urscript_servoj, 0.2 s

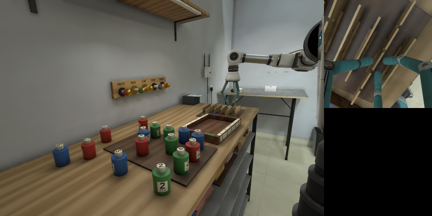R joints 37 81 -25 104 -96 98 12, 440 -441 70, 0 0 -100, -99 -11 0, 22, tips 0 -17 200, 15 9 200, -15 9 200. Torso joints 278. Base. Camera 104 604 303, 65 -72 -23, -75 -66 -5
servoj([0.6535, 1.4068, -0.4432, 1.8228, -1.6831, 1.7179, 0.2156])
rq_move(223)
set_thumb([0.000, -0.017, 0.200])
set_index([0.015, 0.009, 0.200])
set_middle([-0.015, 0.009, 0.200])
set_torso([0.278])
set_base([0.000, 0.000, 0.0000])

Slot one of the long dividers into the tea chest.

servoj([0.6140, 1.4168, -0.4568, 1.8271, -1.6902, 1.6652, 0.2165])
rq_move(231)
set_thumb([0.000, -0.013, 0.200])
set_index([0.012, 0.007, 0.200])
set_middle([-0.012, 0.007, 0.200])
set_base([0.000, 0.000, -0.0001])
